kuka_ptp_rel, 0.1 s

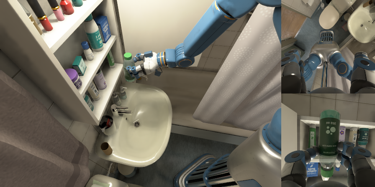R joints 47 19 -26 120 -38 -53 -73, 312 -669 1313, 72 -61 -32, 65 76 0, 38, tips 0 -31 115, 15 29 117, -15 31 117. L joints -68 19 -23 77 -7 100 135, 307 -46 1602, 0 0 -100, 0 -100 0, 115, tips 0 72 116, 15 -71 117, -15 -71 117. Torso joints 472. Camera 513 -250 1731, -28 -52 -81, -85 53 -5

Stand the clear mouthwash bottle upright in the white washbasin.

R: GRIP(23.4)
